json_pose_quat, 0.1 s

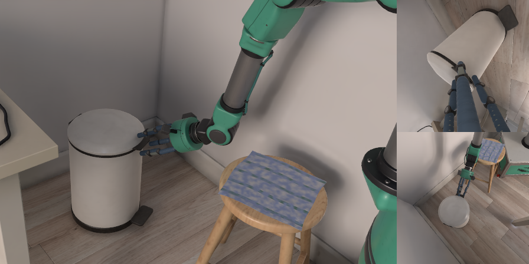R 743 585 358, 35 75 -56, -19 -53 -83, 51. Camera -473 471 1264, 82 -3 -57, 4 -99 12
{"arm": {"position": [0.743, 0.585, 0.358], "rotation": [0.455, -0.867, 0.170, -0.111], "gripper": 0.051}}

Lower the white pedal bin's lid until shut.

{"arm": {"position": [0.736, 0.571, 0.369], "rotation": [0.454, -0.867, 0.174, -0.113], "gripper": 0.091}}
